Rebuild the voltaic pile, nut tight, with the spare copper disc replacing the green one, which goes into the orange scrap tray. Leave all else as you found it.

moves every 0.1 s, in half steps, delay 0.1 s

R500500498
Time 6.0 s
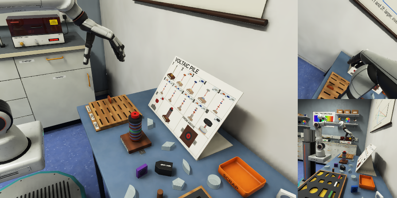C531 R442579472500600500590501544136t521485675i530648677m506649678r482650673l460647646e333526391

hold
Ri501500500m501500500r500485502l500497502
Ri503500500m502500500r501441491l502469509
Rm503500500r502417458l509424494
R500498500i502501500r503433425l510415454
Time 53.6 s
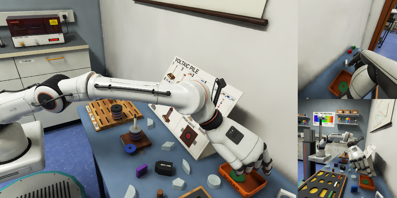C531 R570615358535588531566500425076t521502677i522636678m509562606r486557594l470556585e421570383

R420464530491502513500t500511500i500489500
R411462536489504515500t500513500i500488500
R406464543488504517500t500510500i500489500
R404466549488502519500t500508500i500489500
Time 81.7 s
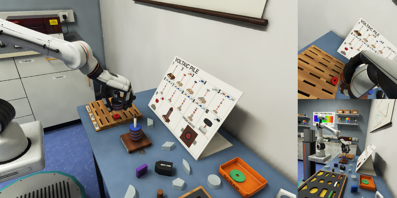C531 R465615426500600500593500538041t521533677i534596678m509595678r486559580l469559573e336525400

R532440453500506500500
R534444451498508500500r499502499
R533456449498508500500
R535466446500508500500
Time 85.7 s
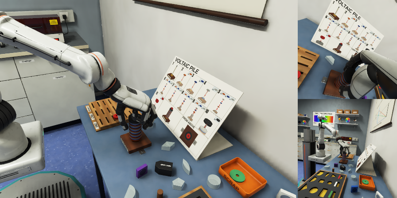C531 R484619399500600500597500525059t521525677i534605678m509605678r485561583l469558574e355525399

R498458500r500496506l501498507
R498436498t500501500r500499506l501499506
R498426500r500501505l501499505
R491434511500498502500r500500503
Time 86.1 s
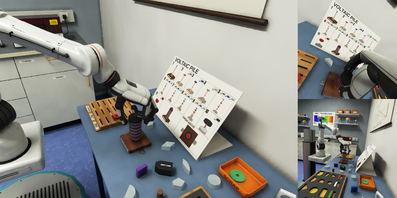C531 R484609399500600500597500524060t521525677i534607678m509607678r486557591l470555583e352525400

R482450526500496502500
R473480539500494500500r500500501
R466502549500492500500
R461522554500492502500
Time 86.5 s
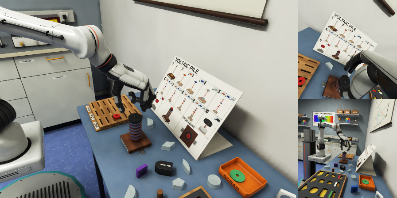C531 R480601405500600499596500528060t521526677i534607678m509607678r486557594l470555584e346525401

R461532552500492500500
R459544556502492500500
R457550560502492502500
R454556565500490502500
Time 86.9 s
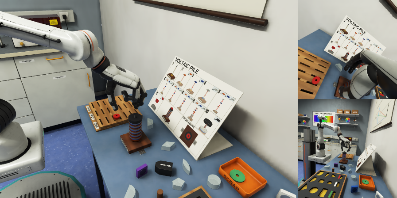C531 R471609418500600499594500534060t521526677i534607678m509607678r486557594l470555584e340525400

R454558565502490500500
R459552556502492500500
R470542541502494500500
R482536524502496500500
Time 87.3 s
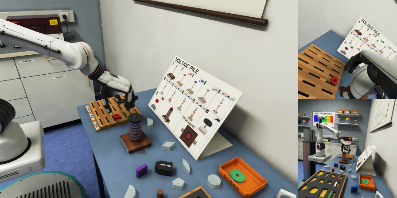C531 R462621431500600499592501540060t521526677i534607678m509607678r486557594l470555584e336525399

R491534513
R496518504
R498506500
hold
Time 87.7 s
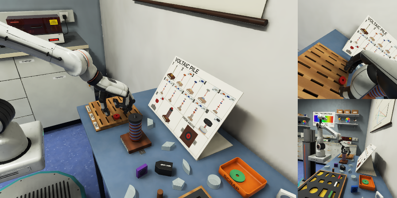C531 R460627433500600499591500541060t521526677i534607678m509607678r486557594l470555584e337525399

hold
R498512498t500505500i499495500m500495500
R496524496
R496524496t500505500i500495500m500495500
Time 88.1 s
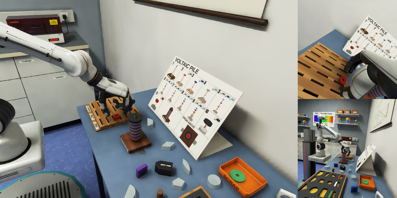C531 R460629433500600499591500541054t521528677i534604678m509604678r486557594l470555584e338525399

R498516498t500504500i500495500m500495500
Rt500504500i500495500m500495500
Rt500504500i500495500m500495500
Rt500504500i500495500m500495500
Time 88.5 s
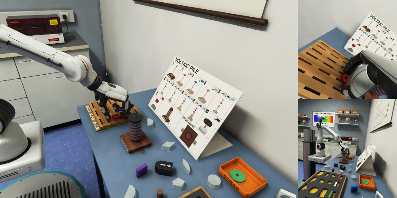C531 R459632433500600500591500541043t522533677i534597678m509598678r486557594l470555584e338525399

Rt500504500i500495500m500495500
Rt500504500i500495500m500495500
Rt500505500i500495500m500495500
Rt500505500i500495500m500495500
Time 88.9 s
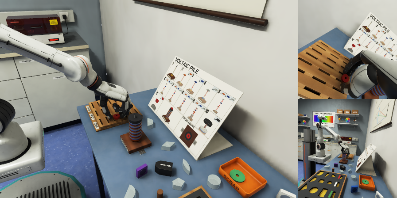C531 R459632433500600500591500541031t522538677i534591678m509591678r486557594l470555584e338525399

Rt499505500i500495500m500495500
Rt499501500i500498500m500495500
Rt500503499i500498499m500499499
Rt501509497i499496498m500498498r500501498l500500498
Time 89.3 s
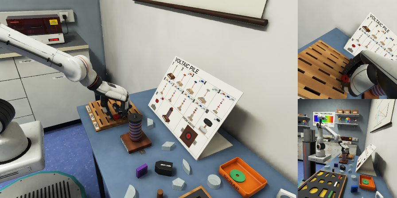C531 R459632433500600500591500541025t521540677i534587678m509587678r486557594l470555584e338525399

Rt501513497i499495499m500497498r500500496l501500496
Ri499495499r500500496l501501496
R500498498t501510498m500495499r500500496l501501496
R500480498500498500500i499493498m500495498r500500496l501501496
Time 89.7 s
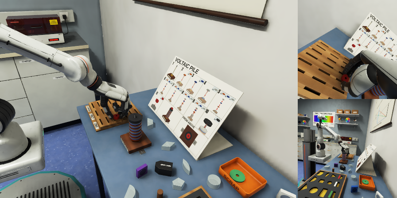C531 R459632433500600500591500541023t522543676i534588678m509587678r486557590l470556580e338525399

R502462496r500500496
R509452485500492500500t501511497m500495498r500501496l500501497
R517452472500482502500r500501496l500501497
R530450459500472502500t501513497i499493498m500495498r499501496l500501497
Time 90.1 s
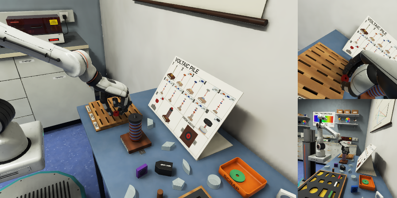C531 R461624431500600499589500545023t522543676i534587678m509587677r486558584l470557576e337525400

R537452448500466502500t501514496i499492497m500494497r499501497
R544448438500460502500r499502498l500501498
R550442429500454500500r500502498
R553440425500452500500i498493498m499494498r500502498l500501499
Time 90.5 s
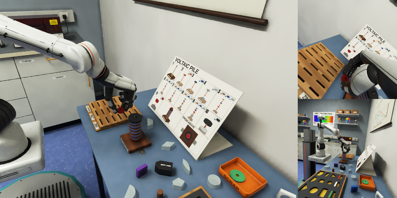C531 R469612419500600499573500568022t522543676i534586678m509586677r486559581l469559573e351525400

R551440425500454502500
R548446431500458504500
R541456442500464502500
R528478459500474502500
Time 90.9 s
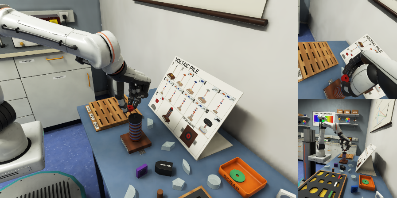C531 R480600404500600500546500589022t522543676i534587678m508586677r486560580l469559572e371529394

R517500472498482502500
R507510487498492502500
R502506496
R498500500
